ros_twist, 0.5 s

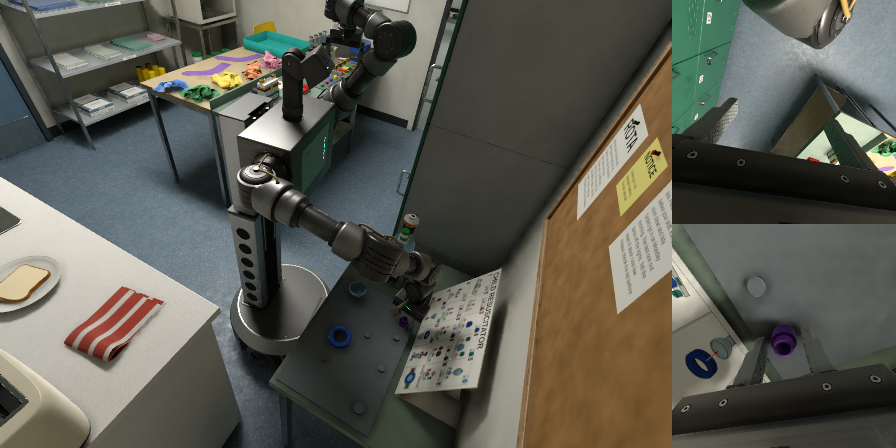R 582 -204 772, 0 0 -100, -94 34 0, 43. L 76 380 1362, -6 14 -99, -99 -12 4, 110. Base. Camera 484 -893 1807, -19 69 -69, 93 35 9

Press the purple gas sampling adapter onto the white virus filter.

right_twist: {linear: {x: -0.001, y: -0.001, z: -0.001}, angular: {x: 0.00, y: 0.00, z: 0.00}}
right_gripper: {position: 0.003}
left_twist: {linear: {x: 0.000, y: 0.000, z: 0.000}, angular: {x: 0.00, y: 0.00, z: 0.00}}
left_gripper: {position: 0.110}
cmd_vel: {linear: {x: 0.000, y: 0.000}, angular: {z: 0.000}}
